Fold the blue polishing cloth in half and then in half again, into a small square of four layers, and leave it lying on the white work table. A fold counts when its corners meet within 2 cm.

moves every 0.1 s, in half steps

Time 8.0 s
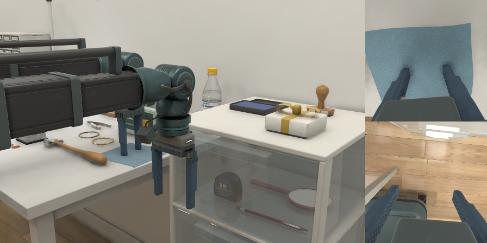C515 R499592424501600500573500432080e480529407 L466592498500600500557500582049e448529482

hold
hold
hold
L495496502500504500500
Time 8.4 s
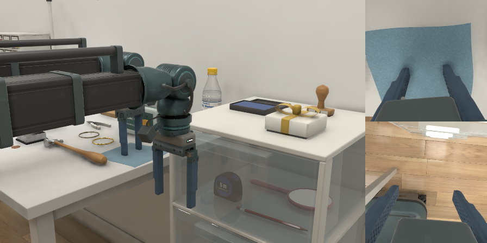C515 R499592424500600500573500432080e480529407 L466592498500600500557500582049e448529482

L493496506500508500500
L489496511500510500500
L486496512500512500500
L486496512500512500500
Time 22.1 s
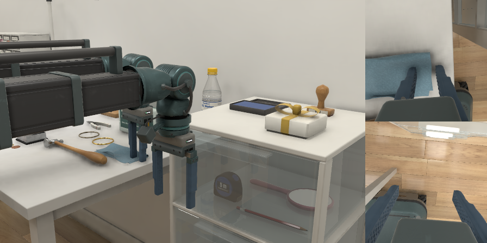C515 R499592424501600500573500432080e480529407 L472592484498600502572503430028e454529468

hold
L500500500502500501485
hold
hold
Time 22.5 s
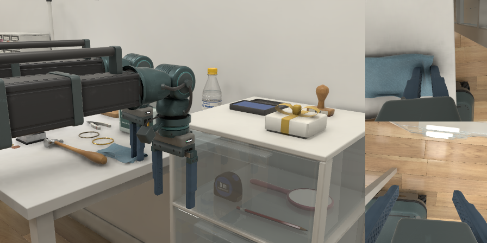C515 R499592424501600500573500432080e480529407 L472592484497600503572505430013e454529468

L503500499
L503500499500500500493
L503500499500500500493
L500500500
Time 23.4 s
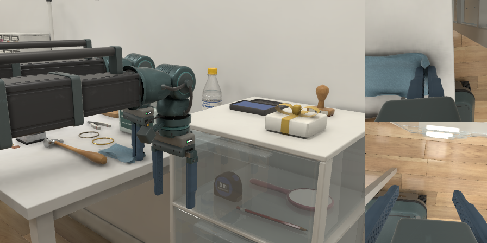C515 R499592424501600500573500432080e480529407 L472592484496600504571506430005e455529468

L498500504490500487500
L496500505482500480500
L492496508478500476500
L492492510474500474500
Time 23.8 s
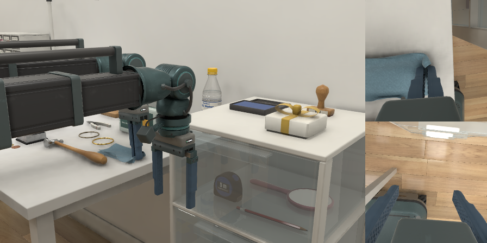C515 R499592424501600500573500432080e480529407 L472591484508599493571490430003e448529473

L492486510474498474500
L492478510475498472495
L491472505477500473500
L492472503481500479500
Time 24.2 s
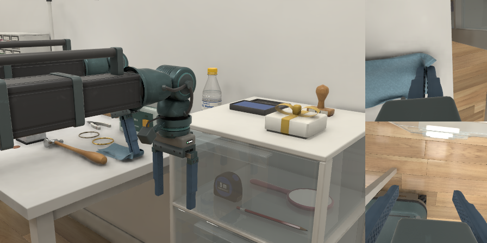C515 R499592424500600500573500432080e480529407 L470588486526594476567465435003e436529484

L495478502486500486500
L497486501493500491500
L498492499
hold
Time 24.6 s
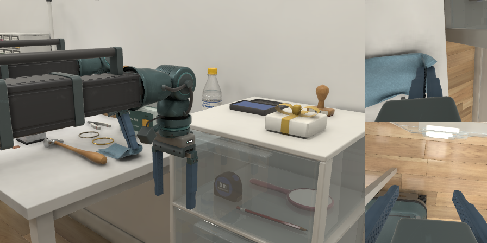C515 R499592424501600500573500432080e480529407 L470586487532590470564456437002e432529487

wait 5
L499496497
hold
hold
hold
L494490504495500496500
L488482508490500492500
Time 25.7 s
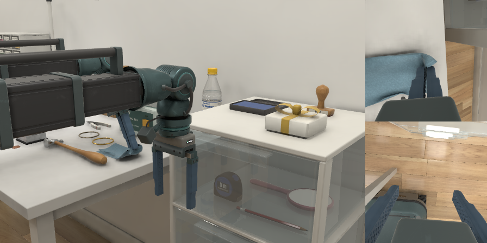C515 R499592424500600500573500432080e480529407 L469585487533589469564454438002e432529488

L481476514486500488500
L474472520485500485500
L470474524486500486500
L469478528489500489500
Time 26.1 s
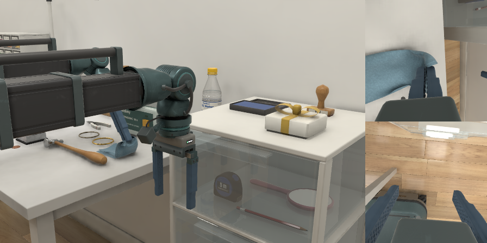C515 R499592424500600500573500432080e480529407 L465581491541582460559443443002e423529496

L469484528492500492500
L468490530
L466498529500500500500
L465506531504500506500
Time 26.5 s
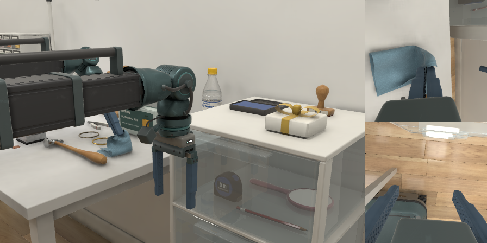C515 R499592424501600500573500432080e480529407 L458579497544579458557439445002e417529503

L466516529511500511500
L470522526515500515500
L477522519515500515500
L486516512514500514500
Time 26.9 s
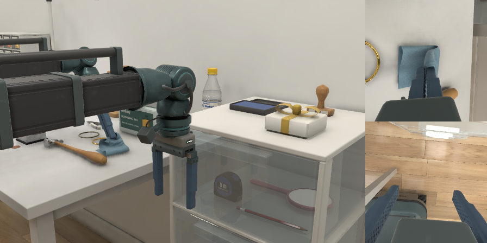C515 R499592424501600500573500432080e480529407 L452584503536586465562450440002e415529504

L494508504
hold
hold
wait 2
L499498502502502501500
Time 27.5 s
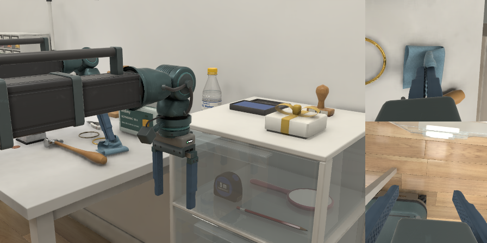C515 R499592424501600500573500432080e480529407 L451585504533589468564454439002e417529503

L498500506504506502500
L496500509503512503500
L495502511503514503500
L495502513505516504500
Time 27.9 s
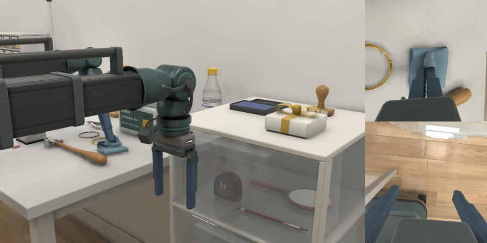C515 R499592424501600500573500432080e480529407 L451586506528590468560457432002e418529505

L495502513506516502500
L495500511504512502500
L497498507504510502500
L498498504
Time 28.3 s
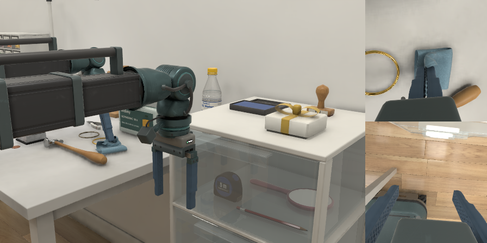C515 R499592424501600500573500432080e480529407 L450587508524592468554460426002e420529508

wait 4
L499496497500500500528
hold
hold
hold
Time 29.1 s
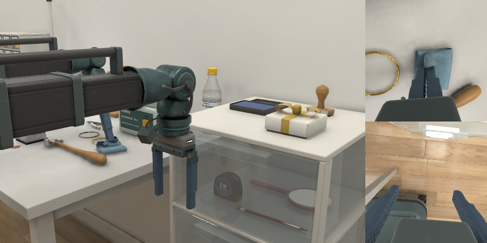C515 R499592424501600500573500432080e480529407 L450587508524592468554460426010e421529508

hold
hold
hold
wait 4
L497494503498500499500
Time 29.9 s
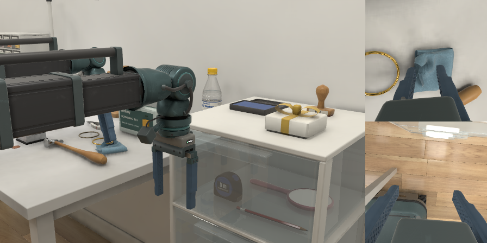C515 R499592424501600500573500432080e480529407 L450587508524592468554460426030e421529508

L492492508496500498505
L490490513494500498500
L488490514493500495508
L487488516493500495500
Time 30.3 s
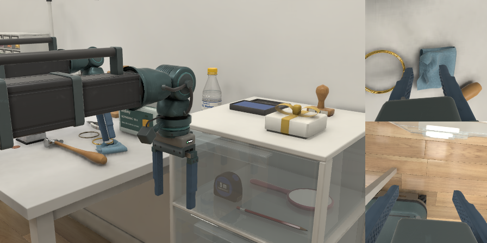C515 R499592424501600500573500432080e480529407 L448586511526590465553456428038e419529512

L485488515493500495500
L488490512495500496500
L492492510497500497500
L496492505
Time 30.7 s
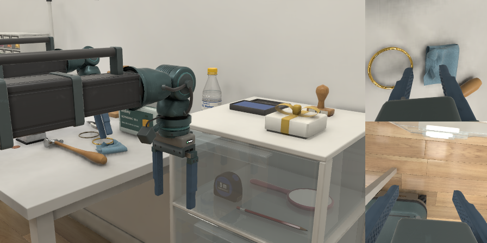C515 R499592424501600500573500432080e480529407 L446585514528588461552452429038e415529517

L497494501498500499503
hold
hold
hold
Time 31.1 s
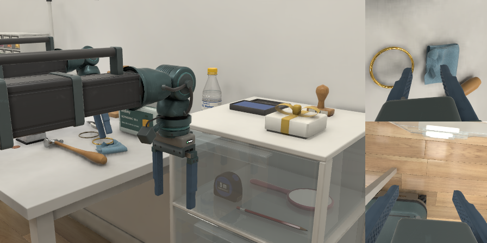C515 R499592424501600500573500432080e480529407 L446584514529587461552451430041e415529517

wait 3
R500496500
R500486500e502490501 L499486497e503490499
R501470498e502474501 L499470497e503474499
R499458497e500462500 L499458497e502462501
R499460497e500464500 L500460500e502464501
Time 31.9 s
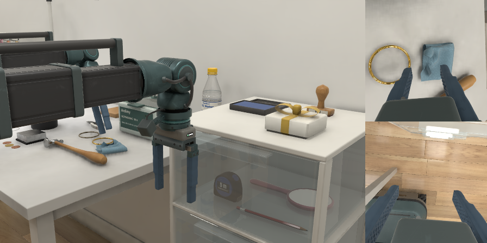C515 R499588424501600500573500432080e480525407 L446580514529587461552451430041e415525517

R498472499e500476500 L500472500e502476501
hold
hold
hold
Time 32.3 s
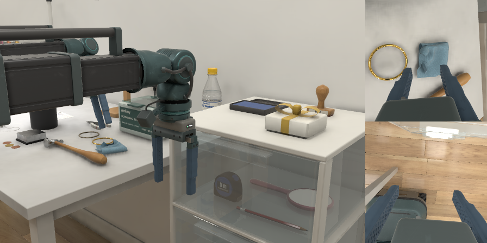C515 R499584424500600500573500432080e480522407 L446577514529587461552451430041e415522517

L502506494503490508495
L505514489508480518488
L510520482512468529500
L513524479516456535481
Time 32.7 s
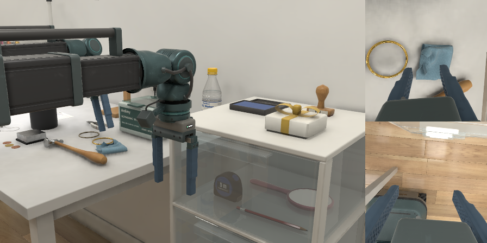C515 R499585424501600500573500432080e480522407 L447580512523592468566462436033e419522511

L514522478520450536500
L512518477522450535493
L514512478523448533500
L513506479524450530497
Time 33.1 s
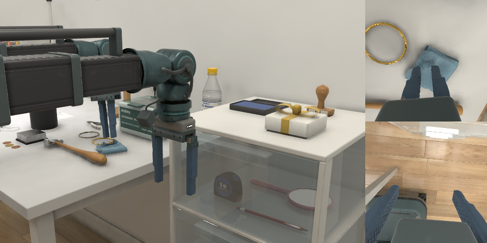C515 R499585424501600500573500432080e480522407 L450584508506599488592490461015e431522496

L510500482521458522500
L507498488518470514500
L503496493510484506500
hold
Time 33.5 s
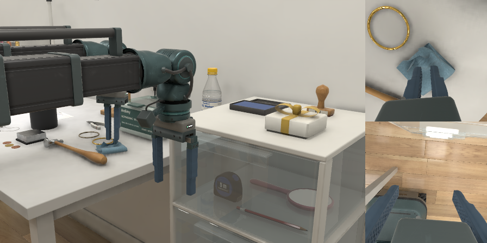C515 R499585424501600500573500432080e480522407 L452584505495600501598505483012e438522487

hold
L498498499500500500500
hold
R498498499
hold
R498500499 L500500500
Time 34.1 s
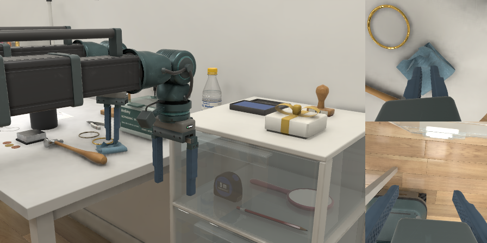C515 R499585424501600500573500432080e480522407 L452585505495600501598505484012e438522486

R500502500 L500500500
R501502498 L498502499
R499504497 L498502499
R498504499 L498504499
